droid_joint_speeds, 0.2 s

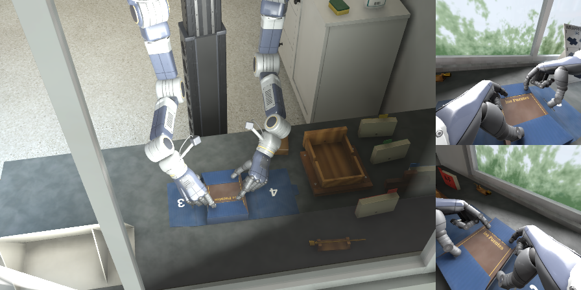R joints -11 16 30 79 29 -74 -23, 502 -160 47, -15 43 -89, 98 18 -8, 45, tips 14 6 121, 15 88 122, 6 43 74, -10 40 66, -21 39 60. L joints -38 10 25 73 45 -41 -9, 494 -59 47, -5 -69 -72, -98 17 -9, 53, tips 19 -2 125, 15 -96 126, 6 -43 74, -10 -40 66, -22 -39 59. Torso joints 654. Base. Camera 1387 -356 1285, -65 17 -74, 28 96 -3

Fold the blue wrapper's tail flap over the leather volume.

[0.00, 0.00, 0.00, 0.01, 0.00, 0.00, 0.00, 0.52, 0.000, 0.000, 0.000, 0.000, 0.000, 0.000, 0.000, 0.000, 0.000, 0.000, 0.000, 0.000, 0.000, 0.000, 0.000, 0.09, 0.06, 0.04, -0.15, 0.33, -0.05, -0.27, 0.38, -0.005, 0.022, -0.001, 0.000, -0.012, -0.003, 0.000, 0.000, 0.000, 0.000, 0.000, 0.000, 0.000, 0.000, 0.000, 0.000, 0.000, 0.000, 0.00]
